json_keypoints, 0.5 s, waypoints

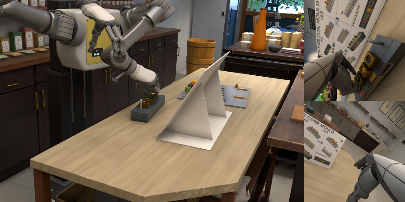R 561 -451 1144, 0 0 -100, 100 0 0, 104, tips 9 -10 133, 25 112 135, 6 113 135, -11 113 131. L 495 -106 914, -19 59 -78, -95 -32 -2, 13, tips 15 -30 134, 17 -71 136, 7 -47 80, -11 -43 72. Base. Camera 1300 -1254 1337, -54 78 -31, 81 58 4
{"right": {"points": [561.1, -450.9, 1263.9, 499.0, -451.1, 1144.0, 622.7, -450.6, 1143.8], "thumb": [8.8, -10.0, 133.1], "index": [24.9, 112.3, 134.9], "middle": [6.5, 112.7, 135.3], "ring": [-11.4, 113.1, 131.3]}, "left": {"points": [516.9, -176.7, 1008.3, 478.9, -111.0, 913.9, 510.4, -100.2, 914.5], "thumb": [15.1, -29.5, 133.9], "index": [16.7, -71.3, 135.6], "middle": [6.7, -46.8, 80.1], "ring": [-10.6, -43.0, 71.8]}, "base": [0.0, 0.0, 0.000]}

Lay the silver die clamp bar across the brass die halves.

{"right": {"points": [561.2, -450.3, 1263.6, 499.3, -450.4, 1143.7, 623.0, -450.4, 1143.6], "thumb": [8.8, -9.9, 133.1], "index": [24.9, 112.2, 134.9], "middle": [6.5, 112.7, 135.4], "ring": [-11.4, 113.0, 131.4]}, "left": {"points": [516.9, -176.8, 1008.2, 482.6, -109.8, 913.9, 506.7, -101.6, 914.4], "thumb": [16.6, -35.3, 134.9], "index": [16.7, -66.3, 135.6], "middle": [6.6, -47.0, 79.9], "ring": [-10.7, -43.1, 71.5]}, "base": [-0.3, -0.1, -0.001]}
